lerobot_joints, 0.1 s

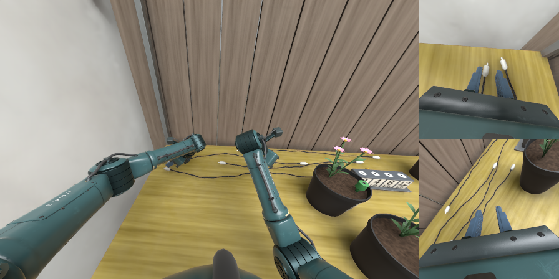R joints 33 -7 -22 97 -38 -109 -127, 549 -187 163, 46 -53 -71, -76 -65 -1, 30. L joints 67 12 -80 53 30 -103 -62, 600 243 60, 14 69 -71, 98 -20 0, 30. Torso joints 404. Base. Camera 117 8 549, 82 7 -57, 9 -100 0
{"right_j1.pos": 33.4, "right_j2.pos": -6.7, "right_j3.pos": -21.8, "right_j4.pos": 96.8, "right_j5.pos": -38.0, "right_j6.pos": -109.0, "right_j7.pos": -127.3, "right_grip.pos": 28, "left_j1.pos": 67.2, "left_j2.pos": 12.3, "left_j3.pos": -79.8, "left_j4.pos": 53.2, "left_j5.pos": 29.8, "left_j6.pos": -103.0, "left_j7.pos": -62.0, "left_grip.pos": 28, "t1.pos": 404.0, "forward.pos": 0.0, "left.pos": 0.0, "turn_left.pos": 0.0}

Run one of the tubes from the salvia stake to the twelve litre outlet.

{"right_j1.pos": 33.5, "right_j2.pos": -6.7, "right_j3.pos": -21.8, "right_j4.pos": 96.7, "right_j5.pos": -38.0, "right_j6.pos": -109.0, "right_j7.pos": -127.3, "right_grip.pos": 28, "left_j1.pos": 65.7, "left_j2.pos": 13.3, "left_j3.pos": -80.2, "left_j4.pos": 53.3, "left_j5.pos": 29.2, "left_j6.pos": -101.1, "left_j7.pos": -61.7, "left_grip.pos": 28, "t1.pos": 404.0, "forward.pos": 0.0, "left.pos": 0.0, "turn_left.pos": 0.0}
